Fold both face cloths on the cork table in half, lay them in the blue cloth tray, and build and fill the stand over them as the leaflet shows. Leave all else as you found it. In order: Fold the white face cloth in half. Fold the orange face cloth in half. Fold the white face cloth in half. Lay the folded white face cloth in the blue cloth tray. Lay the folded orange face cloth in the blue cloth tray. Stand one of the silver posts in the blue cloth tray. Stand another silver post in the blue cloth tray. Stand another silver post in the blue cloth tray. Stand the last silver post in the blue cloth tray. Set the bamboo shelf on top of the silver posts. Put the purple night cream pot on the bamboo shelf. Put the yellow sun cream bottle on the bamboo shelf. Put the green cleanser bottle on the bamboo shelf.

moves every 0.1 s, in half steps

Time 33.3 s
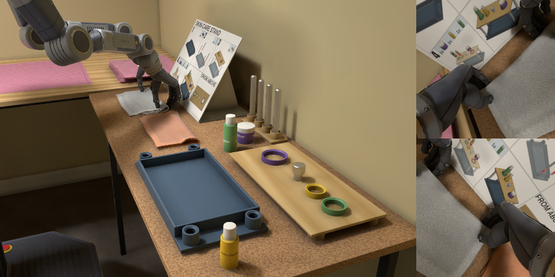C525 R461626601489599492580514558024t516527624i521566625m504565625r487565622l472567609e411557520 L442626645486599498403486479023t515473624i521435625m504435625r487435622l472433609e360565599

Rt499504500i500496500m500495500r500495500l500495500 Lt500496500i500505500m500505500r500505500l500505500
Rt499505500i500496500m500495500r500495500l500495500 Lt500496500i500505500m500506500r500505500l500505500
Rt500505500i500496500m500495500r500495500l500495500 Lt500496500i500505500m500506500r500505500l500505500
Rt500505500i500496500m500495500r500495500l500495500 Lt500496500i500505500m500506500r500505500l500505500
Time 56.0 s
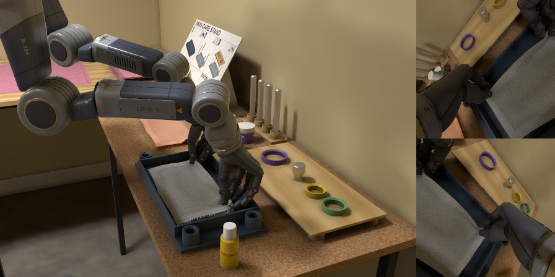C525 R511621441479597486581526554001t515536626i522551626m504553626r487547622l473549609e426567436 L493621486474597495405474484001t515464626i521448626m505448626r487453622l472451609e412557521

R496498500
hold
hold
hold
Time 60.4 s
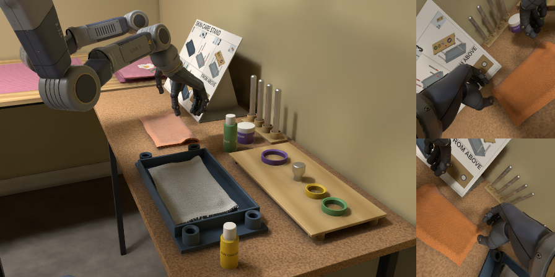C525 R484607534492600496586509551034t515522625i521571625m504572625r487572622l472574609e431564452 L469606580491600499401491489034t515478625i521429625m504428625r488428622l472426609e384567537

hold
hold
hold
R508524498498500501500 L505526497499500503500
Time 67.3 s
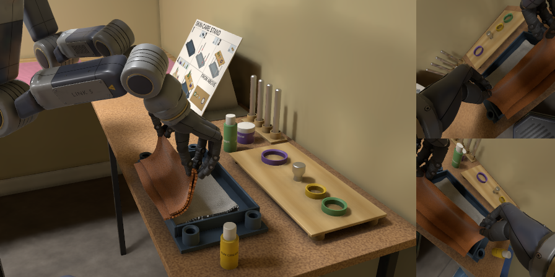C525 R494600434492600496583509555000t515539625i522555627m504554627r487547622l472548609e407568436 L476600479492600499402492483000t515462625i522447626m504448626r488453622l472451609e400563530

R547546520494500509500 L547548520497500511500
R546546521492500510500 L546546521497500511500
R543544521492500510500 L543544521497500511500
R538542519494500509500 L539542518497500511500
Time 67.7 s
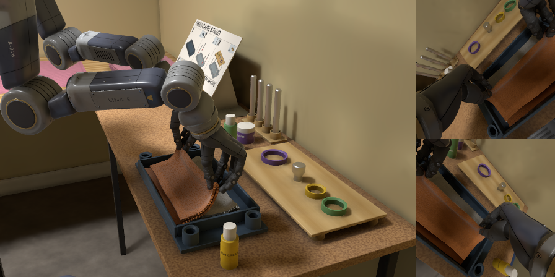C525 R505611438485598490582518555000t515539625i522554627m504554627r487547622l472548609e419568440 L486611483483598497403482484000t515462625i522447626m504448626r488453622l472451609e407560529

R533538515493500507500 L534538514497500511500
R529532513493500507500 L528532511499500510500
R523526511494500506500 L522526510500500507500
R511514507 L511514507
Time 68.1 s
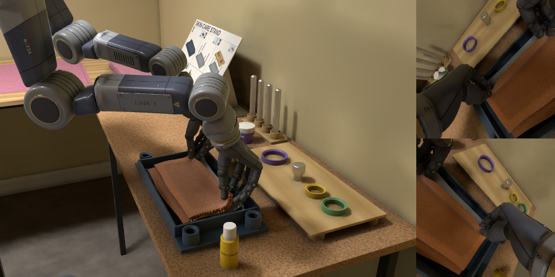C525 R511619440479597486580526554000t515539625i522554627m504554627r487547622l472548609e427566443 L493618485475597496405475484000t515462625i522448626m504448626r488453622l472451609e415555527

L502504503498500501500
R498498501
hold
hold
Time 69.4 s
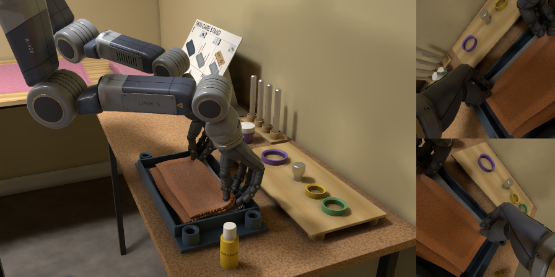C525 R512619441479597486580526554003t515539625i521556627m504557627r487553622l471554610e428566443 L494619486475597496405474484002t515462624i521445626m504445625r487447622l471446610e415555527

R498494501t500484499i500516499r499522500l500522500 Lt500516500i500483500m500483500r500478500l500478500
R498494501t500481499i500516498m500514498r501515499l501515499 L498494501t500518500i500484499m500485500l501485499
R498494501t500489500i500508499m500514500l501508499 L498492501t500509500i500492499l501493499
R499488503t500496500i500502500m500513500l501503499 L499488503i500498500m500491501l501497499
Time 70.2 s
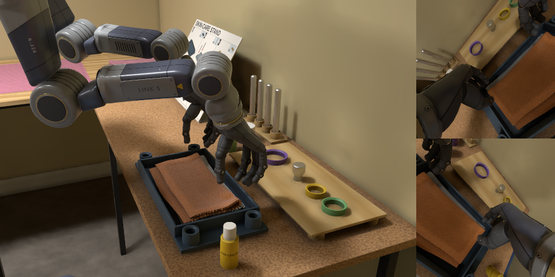C525 R512607441479597486580525554037t515522624i521571626m504575625r488571622l472574609e429566444 L493606487475597496405475484034t515478625i521429625m504428626r487428622l472426609e415555528

R496444500504502495500m500495500 L460450550500496496500
R496464500505502492500 L447474570501496495500
R496480500505502492500 L441492583503496493500
R497490499505502492500 L436502586501494495500
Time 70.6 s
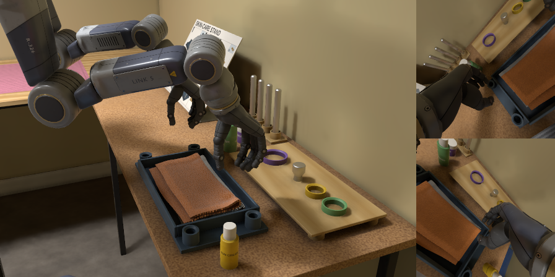C525 R512600441484598489582519553035t515522624i521571626m504572625r488571622l472574609e428566444 L482602502480598496404480480034t515478625i521429625m504428625r487428622l472426609e401563535

R497490499505502492500 L436502586501494495500
R497490499505502492500 L436502584503494493500
R497490499506502491500 L436500584503494493500
R496490500505502490500 L437500585503494493500
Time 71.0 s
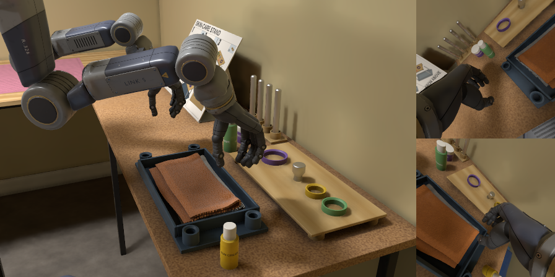C525 R512598441490599494584512553035t515522624i521571626m504572625r488571622l472574609e426566443 L469602521485599496404485475034t515478625i521429625m504428625r487428622l472426609e380568536

R497490499505502490500 L437502585503494493500
R497490499505502492500 L439502584503494493500
R497490499505502492500 L439500584503494493500
R496490500506502491500 L437500585503494493500
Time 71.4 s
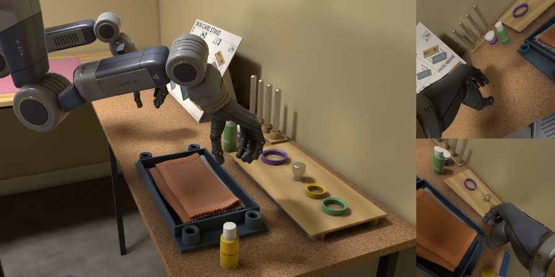C525 R512596441496600498585504552035t515522624i521571626m504572625r488571622l472574609e422567442 L456602540491600498405491471034t515478625i521429625m504428625r487428622l472426609e362567529

R496492500506502491500 L436502584503494493500
R497490499504502491500 L438502582503494493500
R496490498504502491500 L438500582502494492500
R497490499506502491500 L440500581502494492500
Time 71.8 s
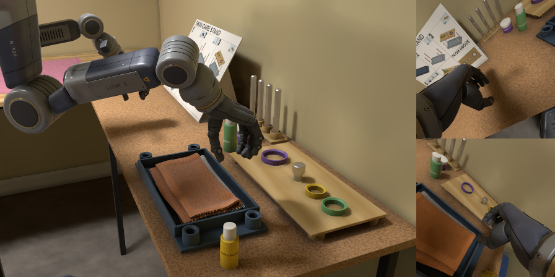C525 R512594441503600501586496550035t515522624i521571626m504572625r488571622l472574609e419568440 L443602558497600499406497466034t515478625i521429625m504428625r487428622l472426609e351564520

R497492499505502492500 L442502578503494493500
R497494499503502493500 L454500563502496496500
R497494499504502495500 L467500546501498497500
L481500523
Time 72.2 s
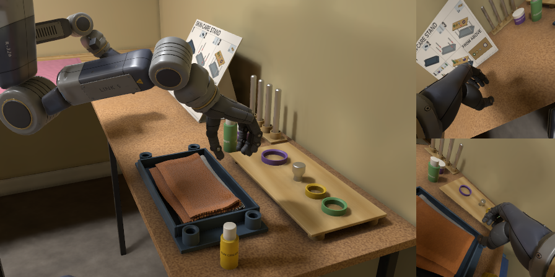C525 R512593441507600504587491549035t515522624i521571626m504572625r488571622l472574609e416568439 L434603570500600499407500464034t515478625i521429625m504428625r487428622l472426609e349562516

L493500507
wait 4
L499498498
hold
L499500498
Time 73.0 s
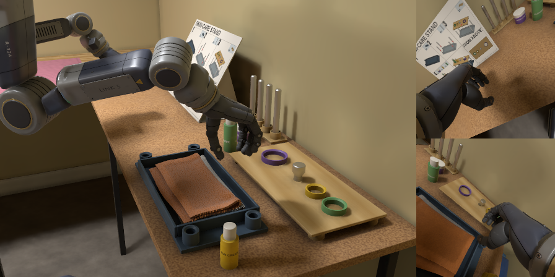C525 R512593441507600505587491549035t515522624i521571626m504572625r488571622l472574609e416568439 L434603570500600500407500464034t515478625i521429625m504428625r487428622l472426609e349562516

hold
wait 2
Rt500497501i500505501m500496498
Rt500486502i498516502m501483487r500489495l501494499
Rt500475501i496526500m502472467r501473477l504478490
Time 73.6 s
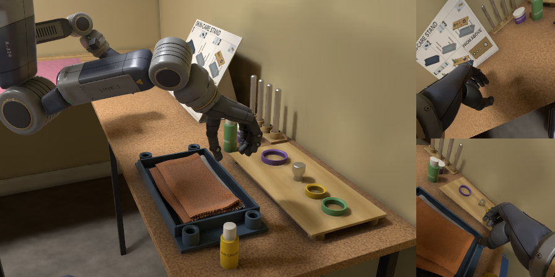C525 R512593441507600505587491549042t515515626i520581627m505561618r488565619l473570608e416568439 L434603570500600500407500464034t515478625i521429625m504428625r487428622l472426609e349562516

Rt500471498i494526498m502476458r502469457l507467472
Rt500478497i496519496m501488467r500482454l506471458
Rm501499484r501494468l503486464
Rm500499494l501498478
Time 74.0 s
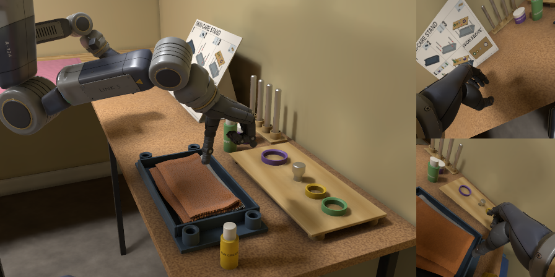C525 R512593441507600505587491549069t515488623i516602625m506543579r490540569l479537566e416568439 L434603570500600500407500464034t515478625i521429625m504428625r487428622l472426609e349562516

Rm500501495r501500495l500502493
Rl500501497 B501501500
Rl500500498 B507507499
Rl500500498 B516517498
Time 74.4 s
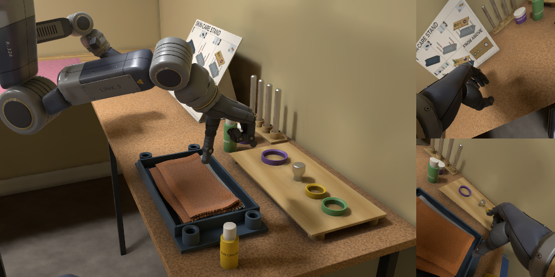C525 R512593442507600505587491549069t515488623i516601625m506544574r490540566l479539561e416568440 L435602572500600500407500464034t515478625i521429625m504428625r487428622l472426609e350562517

L500502504 B524525497
B524525497
B516517498
hold
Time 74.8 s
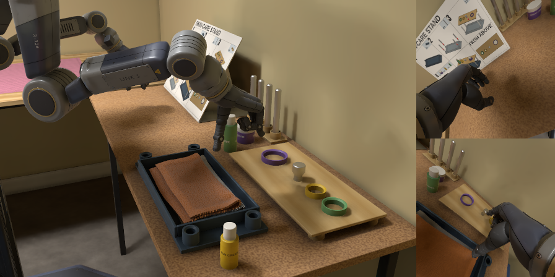C525 R518593456507600503587492548069t515488623i516601625m506544574r490540566l479539560e421568452 L441604586499600498406499465034t515478625i521429625m504428625r487428622l472426609e355562530

hold
hold
hold
hold
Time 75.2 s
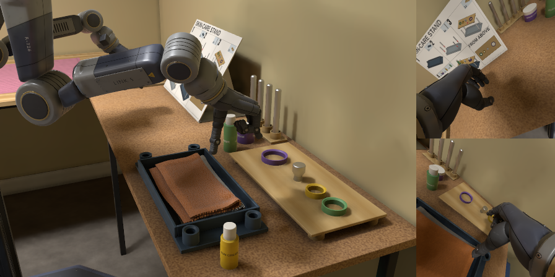C525 R516593451508600505587491548069t515488623i516601625m506544574r490540566l479539560e420568452 L440602581500600500406500465034t515478625i521429625m504428625r487428622l472426609e354562529

hold
hold
hold
hold
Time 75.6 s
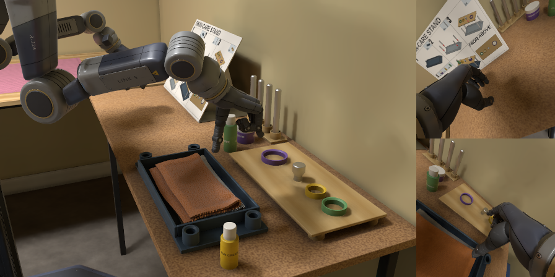C525 R517593453507600504587491548069t515488623i516601625m506544574r490540566l479539560e421568452 L440603583500600499406500465034t515478625i521429625m504428625r487428622l472426609e355562529

hold
R507496524t500507501i499494500
R517494551501502497500t500511501i499489500
R525490571501504495500t500514501
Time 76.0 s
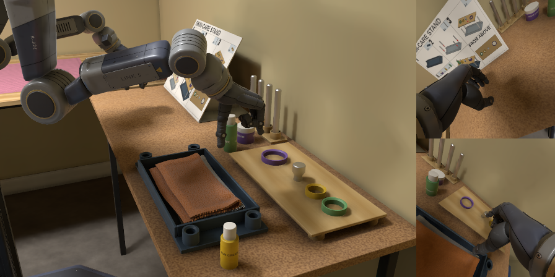C525 R519592460509600505588490547057t515496624i515592627m506544574r490540566l479539560e421568452 L440603583500600500406500465034t515478625i521429625m504428625r487428622l472426609e355562529

R528488584503504493500t500513500
R530486592503504493500t500512500i500493499
R531488593503504493500t500513500i500489500
R532488595503504493500t500513500i500488500
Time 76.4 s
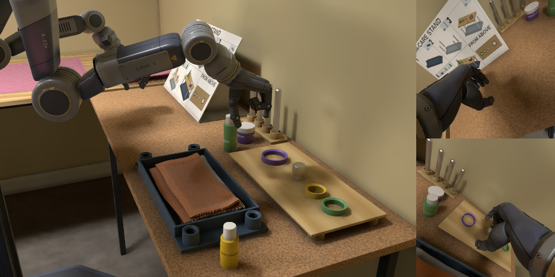C525 R527590480513599507588485544037t515511624i515582625m506544574r490540566l479539560e425567455 L440603583500600500406500465034t515478625i521429625m504428625r487428622l472426609e355562529

R531486596501504495500t500501500i500499500
R531486596501504495500t500505500i501495500m500500499r500500499l500500499
R532486595503506493500t500502500i500496500m501500500r499500500l501500500
R532486595503506493500t500503500
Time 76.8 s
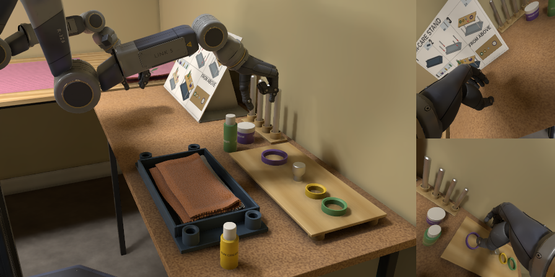C525 R534587501517598507589481541028t515517624i515576626m506544574r490540566l479539559e432565461 L440603583500600500406500465034t515478625i521429625m504428625r487428622l472426609e355562529

R532486595503504493500i500498500
R532488595503504493500t501506499i501493499m500500499r500500499l500500499
R531488593503504493500t500502500i500499500m499500500r501500500l500501500
R529488586503504493500t500504499i500496499r501500499l500500499
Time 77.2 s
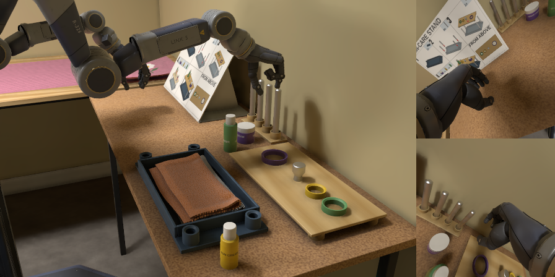C525 R542585522521597509590477538023t515520624i515572625m506544574r490540566l479539559e440561471 L440603583500600500406500465034t515478625i521429625m504428625r487428622l472426609e355562529

R524488574504504495500t500499500i500503500r500500501l500500501
R518490557502502496500t500499500
R511492538
R504496518501500497500
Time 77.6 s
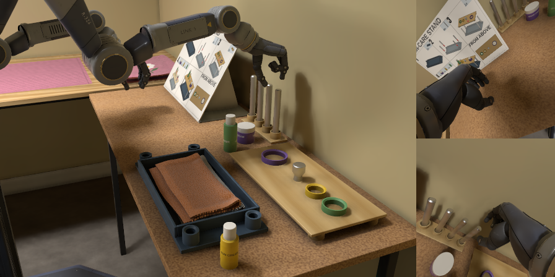C525 R546583534523597509590475536025t515520624i516574625m506544574r490540567l478539560e445556478 L440603583500600500406500465034t515478625i521429625m504428625r487428622l472426609e354562529

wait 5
R498498497
hold
hold
hold
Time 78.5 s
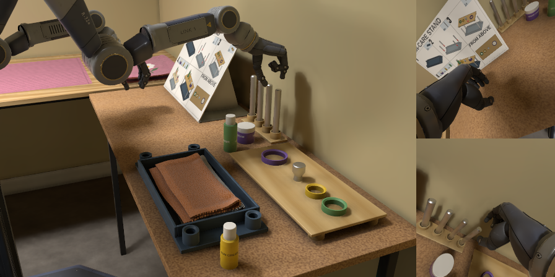C525 R546583534524597510590474536025t515519624i516574625m506544574r490540567l478539560e445556479 L440603583500600500406500465034t515478625i521429625m504428625r487428622l472426609e354562529

R513508499500502500500t500504500i500497500
R523518500
R518530498i500496500
R506540499t500502500i500498500r500500499l500500499
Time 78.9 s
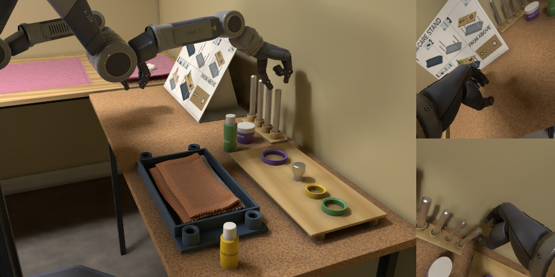C525 R549587534524597509590474535020t515523624i516572625m506544574r490540567l478539560e447554479 L440603583500600499406500465034t515478625i521429625m504428625r487428622l472426609e354562529

R499540498t500506499i500494499m500500498r500500497l500500498
R499532498t500501500i499500500m501500500r500500499l500500499
R499518498t500505499i500495499m500500499r500500499l501500499
Rt500497501i500502501m500500501r500500501l501500501
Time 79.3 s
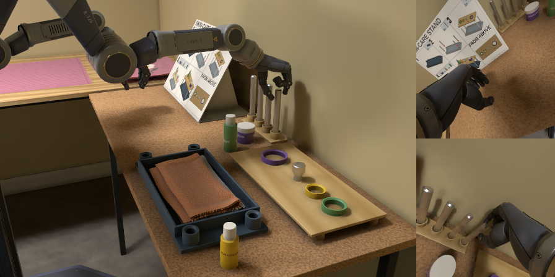C525 R550594534524597509590474535015t515526624i515569625m507544573r490540565l478539559e447555479 L440603583500600500406500465034t515478625i521429625m504428625r487428622l472426609e354562529

Ri500501501r500500501
Rm500500501l500500501
Rt500503500i500497500
Rt500505500i500494500
Rt500506500
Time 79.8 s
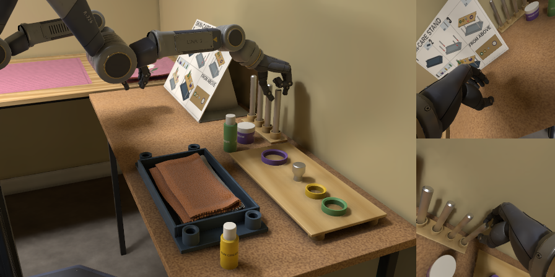C525 R550594534524597509590474535014t515526624i516568626m506543574r490540566l479539560e447555479 L440603583500600500406500465034t515478625i521429625m504428625r487428622l472426609e354562529

Rt500505500i500495500
Rt500504500i500494500
Rt500504500i500494500
Rt499504500i500494500
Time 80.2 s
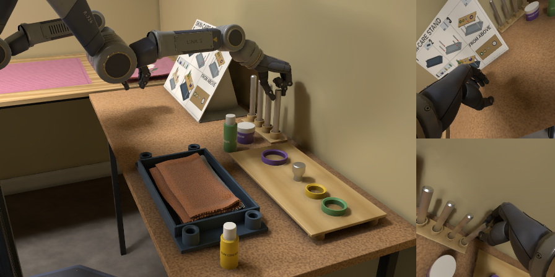C525 R550594534524597509590474535007t515531625i515562626m506543574r490540566l479539560e447555479 L440603583500600500406500465034t515478625i521429625m504428625r487428622l472426609e354562529

Rt500504499i501495499
Rt501509497i502491496m500500498r500501498l500500498
Rt502514495i503486494m500500497r500500497l501500497
R499496498t502515495
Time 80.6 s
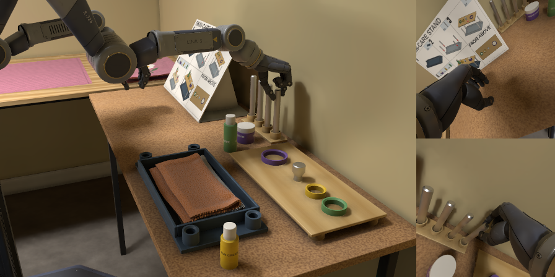C525 R550594534524597509590474535005t515532624i516560625m506544572r490540564l478539558e447555479 L440603583500600500406500465034t515478625i521429625m504428625r487428622l472426609e354562529

R497480499i501486495m500500497r500500497l501501497e498496508
R496460498m500500497r500500497e496496509
R492446486502500499500m500500497l501500498
R486446469m500500497r500500497l500500498
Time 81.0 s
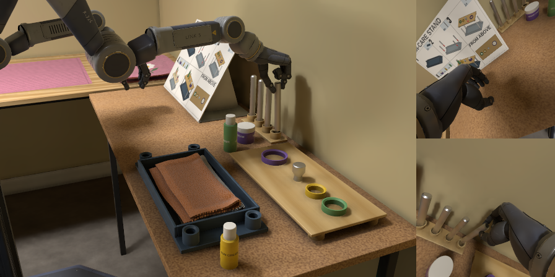C525 R549587533524597510590474535005t515532624i516560625m506544569r490540561l479540555e446555479 L440603583500600499406500465034t515478625i521429625m504428625r487428622l472426609e354562529

R471466441500504500500
R457486414500506500500m500500497r500501497l500500498
R449496402501506502500
R451496401500506500500m500500497r500501498l500501498
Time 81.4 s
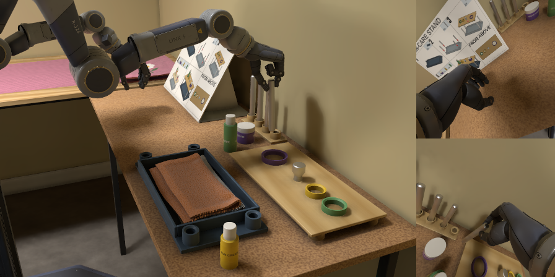C525 R541583517525596509591474532005t515532624i516560625m506544566r490541558l479540553e437562470 L440603583500600499406500465034t515478625i521429625m504428625r487428622l472426609e354562529

R452496403500506500500
R451498401498506501500
R451498401498506501500i502487496m500501498r499501499l500501499
R451498401500506500500
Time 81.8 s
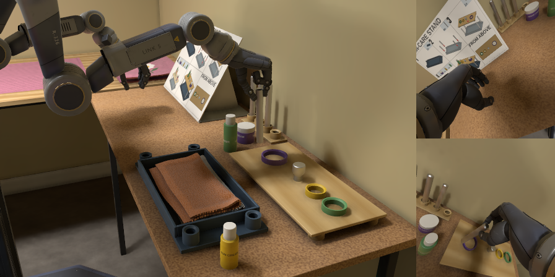C525 R531582495525596508592474528005t515532624i516560625m507544564r490541557l478541551e425567458 L440603583500600499406500465034t515478625i521429625m504428625r487428622l472426609e355562529

R451498401501506502500
R452498403501506502500r500502499
R452496403500506500500
R452496403498506501500
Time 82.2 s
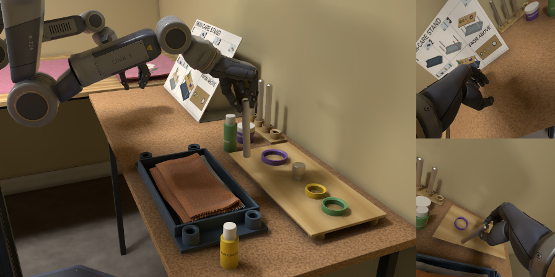C525 R520582474525596507594474523005t516532624i516560625m507545562r490543556l478542551e413568447 L440603583500600500406500465034t515478625i521429625m504428625r487428622l472426609e355562529

R452496403498506501500
R452496403500506500500
R451498404500506500500
R451498404500506500500
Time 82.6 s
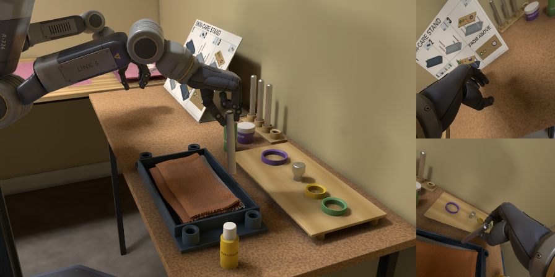C525 R510581453525597506595474519005t516532624i516560625m507545562r490543556l478542551e400566440 L440603583500600500406500465034t515478625i521429625m504428625r487428622l472426609e355562529

R452496403500506500500e451486481
R452496403500506500500
R451496404500506500500
R451496404500506500500
